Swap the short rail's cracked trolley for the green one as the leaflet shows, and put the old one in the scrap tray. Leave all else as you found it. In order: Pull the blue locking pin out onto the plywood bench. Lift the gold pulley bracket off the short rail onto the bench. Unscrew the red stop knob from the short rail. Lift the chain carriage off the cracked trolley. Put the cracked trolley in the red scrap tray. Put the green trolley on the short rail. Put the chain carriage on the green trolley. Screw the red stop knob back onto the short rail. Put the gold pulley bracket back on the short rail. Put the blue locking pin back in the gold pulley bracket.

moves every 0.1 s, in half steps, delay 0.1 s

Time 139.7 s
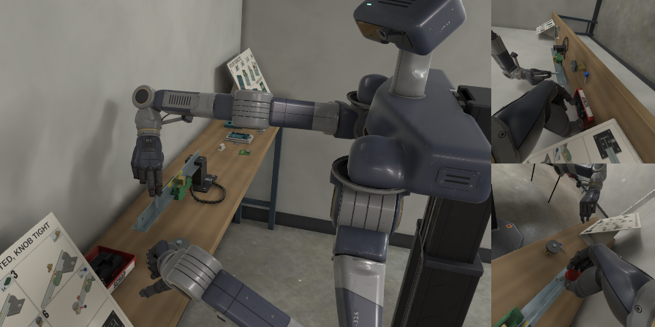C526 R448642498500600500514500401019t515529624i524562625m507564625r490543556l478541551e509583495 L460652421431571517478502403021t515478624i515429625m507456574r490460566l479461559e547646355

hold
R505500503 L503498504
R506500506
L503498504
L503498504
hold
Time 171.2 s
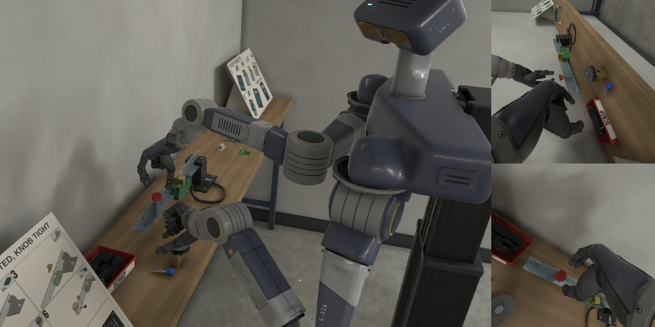C526 R450636501500600500405500530050t515515625i524579625m507580625r490540566l479539560e536590448 L462646451422562504495500400025t515481624i515426625m507456574r490460566l479461559e535653367

R547470573500484500500e480464521 L514478610500482513500
R551472579500484500500e473464529 L514480610499482515500
R549472578500484500500e465484536 L511480608500484513500
R546474572500484500500e460502540 L503486597501488512500
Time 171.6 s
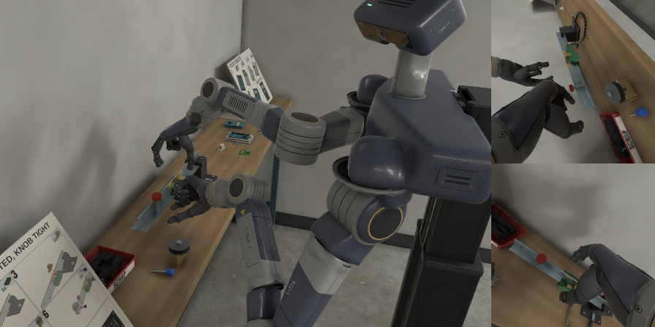C526 R460629519500600501402500517071t515504625i524590625m507590625r490540566l479539560e530581454 L464641477416554492509499400025t515481624i515426625m507456574r490460566l479461559e515653392

R541478563500486500500 L493492585500492509500
R534482550498488499500 L486502569500494504500
R527484539498492499500 L481506558
R518488526500494500500 L475508550501500503500
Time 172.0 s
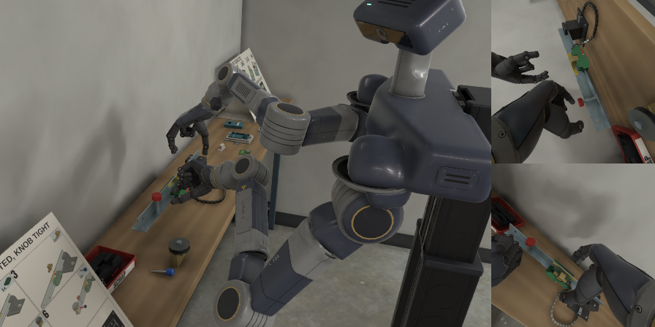C526 R467625531500600500400500508071t515504625i524590625m507590625r490540566l479539560e524579462 L461641493415551488514500401025t515481624i515426625m507456574r490460566l479461559e506648405

R511492513 L476508544
R506496506 L484506530
L492504516
L496502507
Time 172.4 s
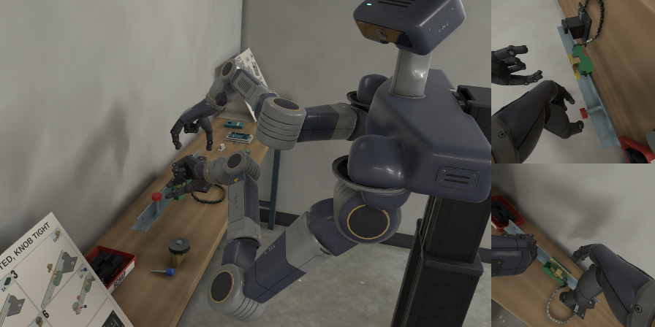C526 R469624533500600500400500507071t515504625i524590625m507590625r490540566l479539560e523579463 L457642500414550488514500401025t515481624i515426625m507456574r490460566l479461559e504646410

hold
hold
L502500501
hold
hold
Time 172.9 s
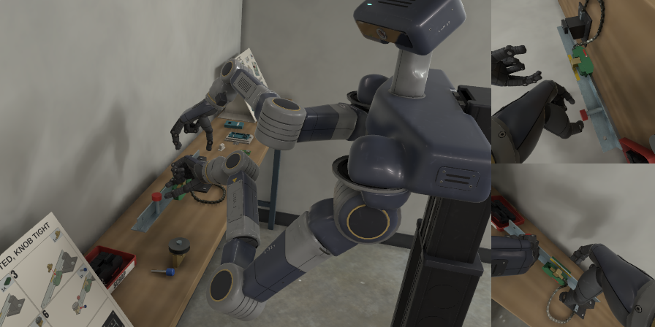C526 R469624533500600500400500507071t515504625i524590625m507590625r490540566l479539560e523579463 L456643501414550488514500401025t515481624i515426625m507456574r490460566l479461559e504646410

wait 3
L502498496
hold
R501500498
L503500499
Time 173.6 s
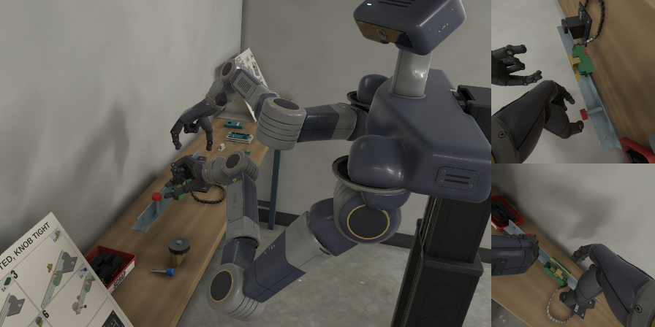C526 R468624533500600500400500507071t515504625i524590625m507590625r490540566l479539560e523579463 L456643500414550488514500401025t515481624i515426625m507456574r490460566l479461559e504646410

hold
L500500500
L488508498
L475514496
L473516495
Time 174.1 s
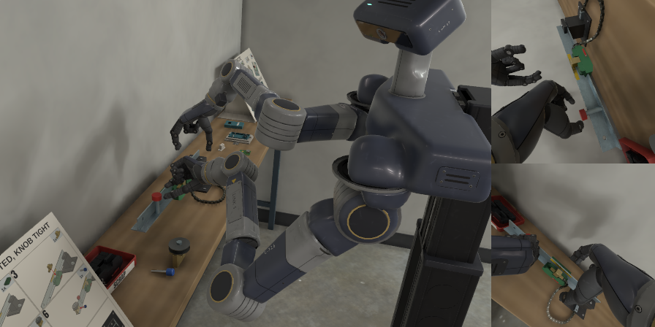C526 R468624532500600500400500507071t515504625i524590625m507590625r490540566l479539560e523579463 L455643500414550488514500401025t515481624i515426625m507456574r490460566l479461559e504646409

L477514497
L483510498
L492504498500500500500
L498502499
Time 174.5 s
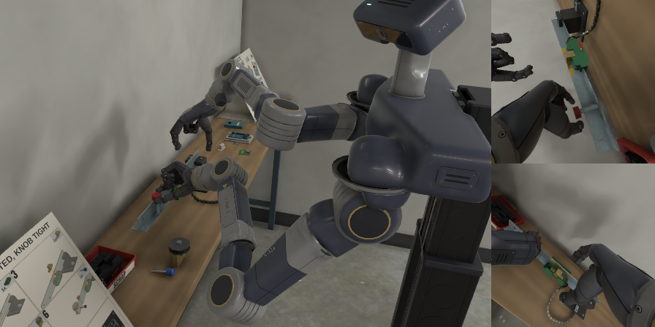C526 R468624532500600500400500507071t515504625i524590625m507590625r490540566l479539560e523579463 L450647499414550488514500401025t515481624i515426625m507456574r490460566l479461559e504646408

hold
hold
L503498499t500495500i500504500
hold
Lt500495500
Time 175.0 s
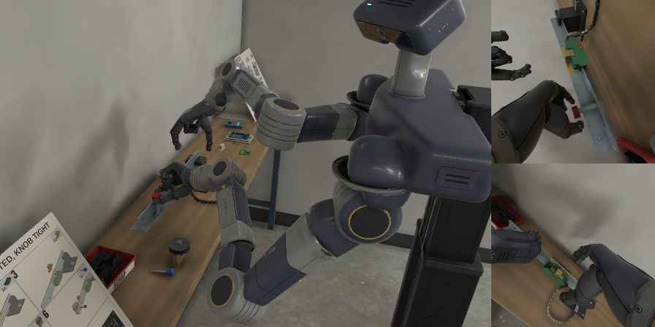C526 R468624532500600500400500507071t515504625i524590625m507590625r490540566l479539560e523579463 L449647499414550488514500401024t515480624i515426625m507456574r490460566l479461559e504646408

Lt500496500i500504500
Lt500496500
Li500504500
Lt500496500i500504500
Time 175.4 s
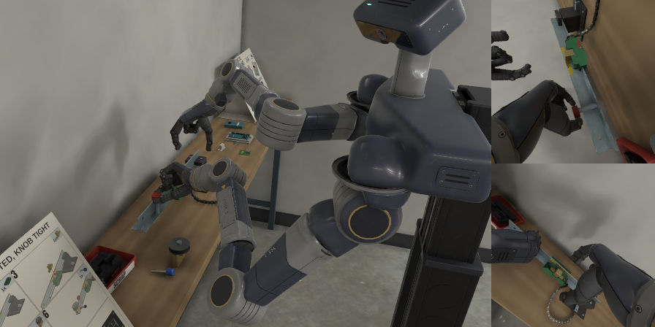C526 R468624532500600500400500507071t515504625i524590625m507590625r490540566l479539560e523579463 L449647499414550488514500401016t515474624i515431625m507456574r490460566l479461559e504646408

Lt500501500i500504500
Li500504500
Lt500491498i501508498
Lt503474491i504523491m500500497r500500497l500500498
R503498499 Lt505461483i507535482
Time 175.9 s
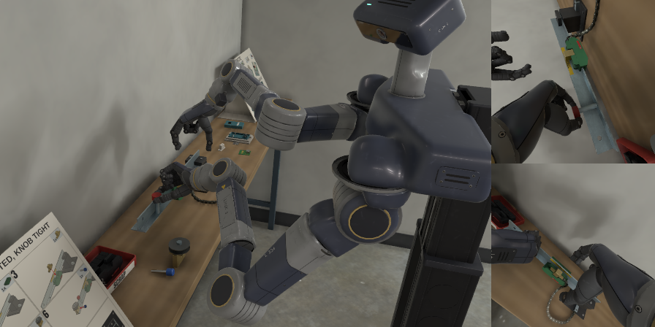C526 R468624532500600500400500507071t515504625i524590625m507590625r490540566l479539560e523579463 L449647499414550488514500401012t515473624i515435625m507456574r490460566l479461559e504646408

L503498499500504500500t505459480i507537480m500500497r500500497l501500497
L504498497500516500500i507537480m500500497r500500497e494494477
L504498497500526500500m500500497l501499498
L502498496500532500500m500500497r500500497l500500498
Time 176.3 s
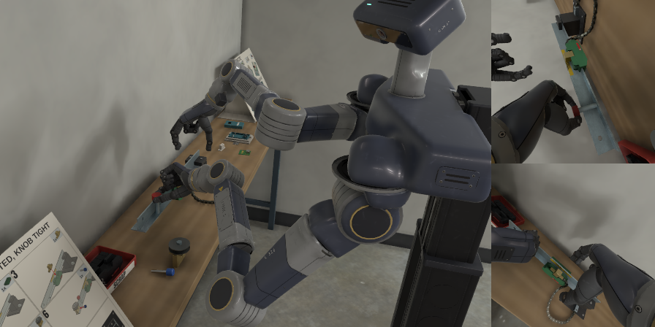C526 R468624532500600500400500507071t515504625i524590625m507590625r490540566l479539560e523579463 L449647499414550495506500400010t516470624i515436625m507456570r490460562l479461556e504646405

L502500496500534500500t504461481m500500497r500500497l500500498
L502500496500534500500
L503500499500534500500i508539479m500500497r500499497l500499498
L503500499500536500500
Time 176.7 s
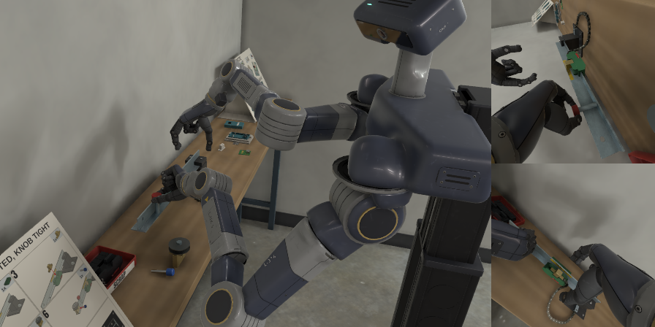C526 R468624532500600500400500507071t515504625i524590625m507590625r490540566l479539560e523579463 L449647498415550515482499402009t516469623i515435625m507456566r490460559l479460554e503644395

L503500499501536498500t503462482m500500497l500499498
L503500499501536498500
L503500499500536500500i508540478m500499498r500499499l500499499
L500502500500534500500
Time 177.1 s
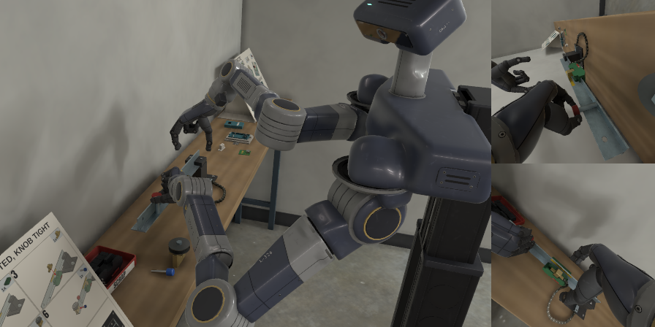C526 R468624532500600500400500507071t515504625i524590625m507590625r490540566l479539560e523579463 L449647498421550536458500409009t517469623i515435625m507456563r490459557l478459552e497634385

L496502500498534499500e476446481
L496502500498534499500t502463482r499499499
L495500502500532500500
L494500506503520499500
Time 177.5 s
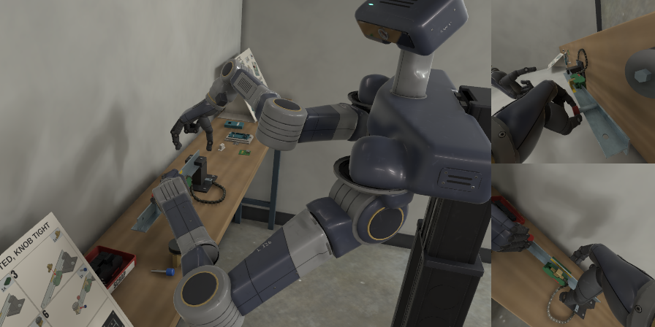C526 R469624532500600500400500507071t515504625i524590625m507590625r490540566l479539560e523579463 L450647497432550553438499422008t517468623i515436625m507455562r490458556l478458551e493623379

hold
hold
Lt500465483r500499500
L503500504500500500500
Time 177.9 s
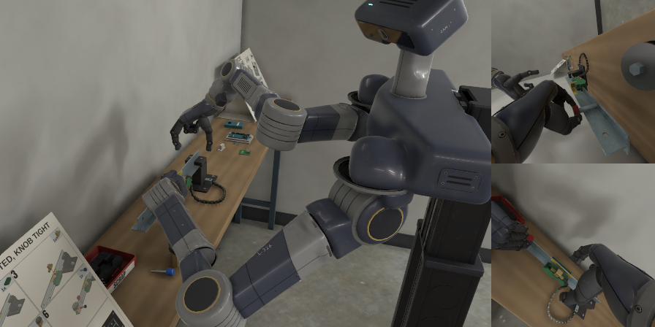C526 R468624532500600500400500507071t515504625i524590625m507590625r490540566l479539560e523579463 L450647497435550558434500425008t518468623i516435625m507455562r490458556l478458551e494625380

hold
hold
hold
L504498502500500500500
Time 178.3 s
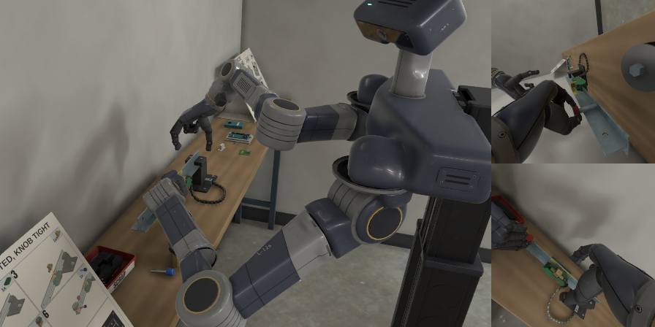C526 R468624532500600500400500507071t515504625i524590625m507590625r490540566l479539560e523579463 L450647497435550557434501425008t517468623i516436625m507455562r490457556l478458551e494626379

hold
hold
hold
L502498501
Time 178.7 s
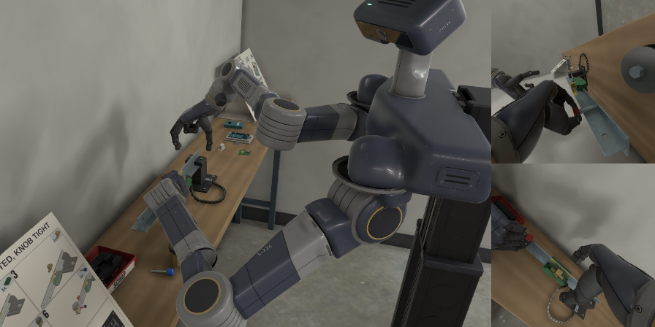C526 R468624532500600500400500507071t515504625i524590625m507590625r490540566l479539560e523579463 L450647497435550558434501425007t516468623i516438624m507455562r490457556l478458551e494626379

hold
hold
Lt500470486i505530483
L494500506
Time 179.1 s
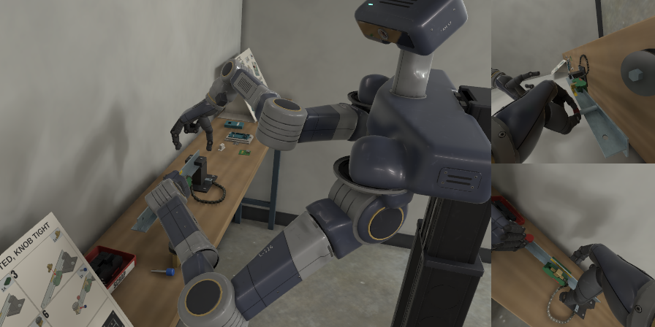C526 R469624532500600500400500507071t515504625i524590625m507590625r490540566l479539560e523579463 L451647496436550558434501425002t517465622i517441624m507455562r490457556l478458551e495626378

Lt500476490i504525488
Lt500491497i501510496
Lt500501500i500499500
Lt500502500i500498500
Lt500503500i500497500
Lt499504500i500496500
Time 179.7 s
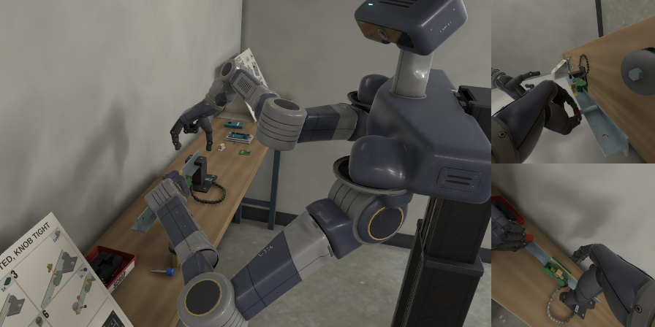C526 R468624532500600500400500507071t515504625i524590625m507590625r490540566l479539560e523579463 L451647496436550558434501425005t517467623i517439624m507455562r490457556l478458551e495626378

Lt498514501i499487501m500501505r500500503l500501503
Lt498515501i499485501m500501506r500502506
Lt498512501i498487501m500500506r500501504l501503504
Lt499504501i499497501m499500506r500503504l501501504
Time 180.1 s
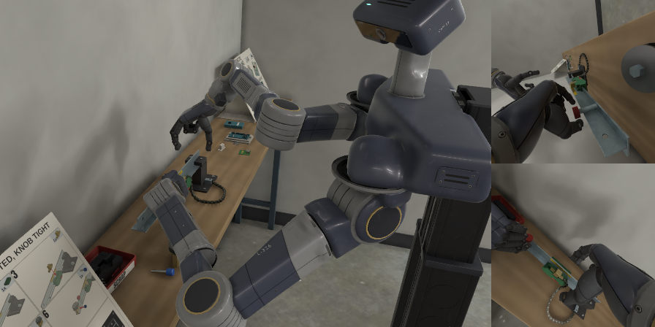C526 R468624532500600500400500507071t515504625i524590625m507590625r490540566l479539560e523579463 L450647497435550557434501425025t515480624i516425625m507456567r490458560l478459554e494626379

Lt500499501m499500505r500501504l500500503
Li500503500m500501504r500502503l500500504
Li500502500r500500502l500500502
Lr500500502
Lm500500501l501500501
